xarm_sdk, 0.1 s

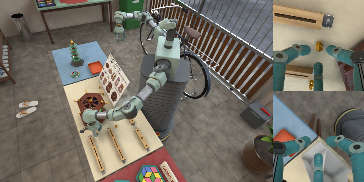R 485 -349 305, 0 0 -100, -80 60 0, 34, tips 0 -25 146, 21 12 147, -22 12 146. L 468 557 52, -8 -3 -100, 97 -24 -7, 34, tips 0 25 147, 22 -13 147, -21 -13 147. Base. Camera 149 1103 1241, 5 -65 -76, -99 -15 7
right.set_servo_cartesian([484.5, -349.0, 304.8, -179.8, 0.0, -126.9])
right.set_gripper_position(203)
right.move_thumb(0.0, -25.3, 146.3)
right.move_index(21.2, 12.5, 146.7)
right.move_middle(-21.7, 12.3, 146.2)
left.set_servo_cartesian([468.0, 556.8, 52.1, -175.8, 2.7, 76.4])
left.set_gripper_position(205)
left.move_thumb(0.0, 25.3, 147.0)
left.move_index(21.7, -12.6, 146.5)
left.move_middle(-21.4, -12.8, 146.8)
base.move(0.0, 0.0, 0.0)

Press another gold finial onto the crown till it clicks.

right.set_servo_cartesian([484.3, -348.9, 304.9, -179.9, 0.1, -126.9])
right.set_gripper_position(204)
right.move_index(21.4, 12.7, 146.8)
right.move_middle(-21.2, 12.7, 146.1)
left.set_servo_cartesian([469.8, 556.3, 53.4, -175.8, 2.7, 76.4])
left.move_thumb(0.0, 25.4, 147.0)
left.move_index(22.0, -12.1, 147.2)
left.move_middle(-21.4, -12.9, 146.8)
